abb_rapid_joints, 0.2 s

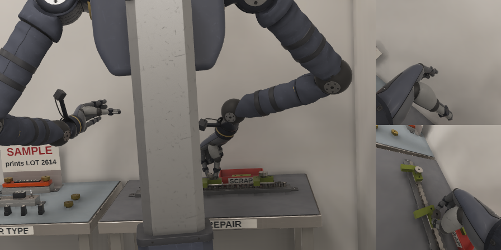R joints 20 44 -65 104 15 -42 37, 413 -132 63, 0 0 -100, 85 53 0, 11, tips 13 28 124, 16 63 125, 7 45 63, -10 43 56, -22 42 51. L joints -16 37 -20 106 16 20 98, 457 158 278, 39 -92 6, -91 -40 -11, 96, tips 15 12 123, 21 -106 124, 4 -106 125, -13 -107 122, -28 -104 102. Torso joints 931. Camera -1419 21 527, 98 -5 -17, -6 -100 -6
T_ROB_R: MoveAbsJ [19.6,43.7,-65.2,104.1,15.1,-42.0,36.9], vmax, fine, tool0;
T_ROB_R: g_MoveTo 11.0;
T_ROB_R: Set_thumb [13.2,28.0,124.0];
T_ROB_R: Set_index [16.0,63.3,125.4];
T_ROB_R: Set_middle [6.6,44.8,63.0];
T_ROB_R: Set_ring [-10.0,43.2,55.7];
T_ROB_R: Set_little [-21.9,41.7,50.6];
T_ROB_L: MoveAbsJ [-15.9,36.8,-19.8,105.8,15.8,20.0,98.2], vmax, fine, tool0;
T_ROB_L: g_MoveTo 96.0;
T_ROB_L: Set_thumb [15.0,12.0,123.1];
T_ROB_L: Set_index [21.1,-105.6,124.2];
T_ROB_L: Set_middle [4.0,-106.2,125.3];
T_ROB_L: Set_ring [-12.6,-106.9,121.5];
T_ROB_L: Set_little [-28.1,-104.4,102.2];
Set_torso [930.7];

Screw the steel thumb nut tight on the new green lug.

T_ROB_R: MoveAbsJ [8.8,34.2,-54.5,106.3,-4.2,-61.1,58.9], vmax, fine, tool0;
T_ROB_R: g_MoveTo 0.0;
T_ROB_R: Set_thumb [18.2,41.0,120.0];
T_ROB_R: Set_index [17.0,50.3,121.4];
T_ROB_R: Set_ring [-10.2,43.5,55.5];
T_ROB_R: Set_little [-21.5,41.7,50.6];
T_ROB_L: MoveAbsJ [-15.9,36.8,-19.7,105.9,15.8,19.9,98.2], vmax, fine, tool0;
Set_torso [929.7];
